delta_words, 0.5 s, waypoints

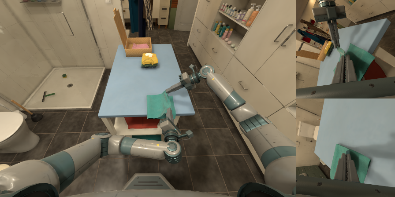R 135 562 535, -75 65 7, 66 74 12, 3. L 126 570 380, 10 26 96, 61 75 -26, 3. Base. Head 0 50. Camera 636, 0 77 64, 100 0 0

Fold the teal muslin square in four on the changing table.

R right 21 down 30 away 1 tipleft 5 open 1 L right 19 down 29 away 1 tipaway 1 cw 3 tipleft 9 open 1 B500500500
